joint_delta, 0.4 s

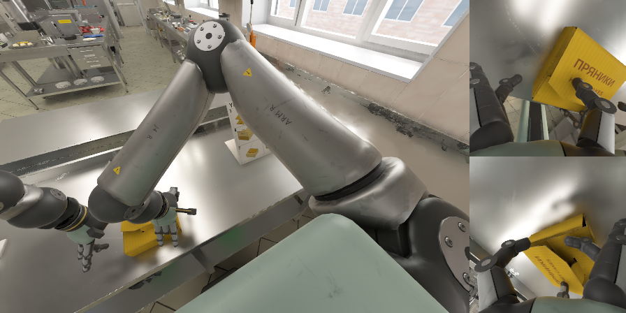R joints 115 -10 -117 113 -68 -2 59, 428 38 71, 33 -11 -94, -81 47 -35, 51, tips 0 -36 131, 23 101 130, 0 33 132, -23 101 131. L joints 117 49 -125 127 -61 4 -82, 438 208 80, 6 -13 -99, 41 -90 14, 83, tips 0 51 145, 23 -101 131, 0 -50 147, -23 -103 129. Torso joints 729. Base. Camera 124 -36 604, 59 -32 -74, -48 -88 0

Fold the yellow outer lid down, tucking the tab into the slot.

R499500498495501500496504t500500500i500501499m500504502r500502498 L499499500499500500500499t500499500i500498498m500500499r500500500 B500500500
